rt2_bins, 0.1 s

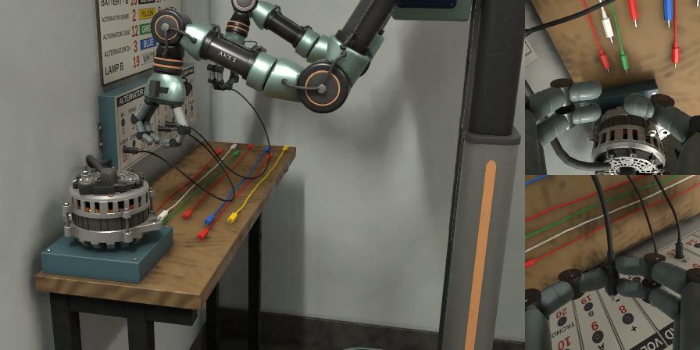R 545 -150 215, 20 33 -92, 23 90 38, 6, tips 0 -13 129, 12 11 130, -12 11 131. L 550 280 170, 11 12 -99, -95 32 -6, 19, tips 0 19 130, 12 -17 130, -12 -17 131. Base. Camera 82 1459 501, 20 -93 -30, -98 -22 1

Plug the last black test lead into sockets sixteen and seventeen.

0 137 136 116 134 125 141 255 128 128 128 128 128 128 128 128 128 128 128 128 128 128 128 216 128 128 128 128 128 128 128 128 128 128 128 128
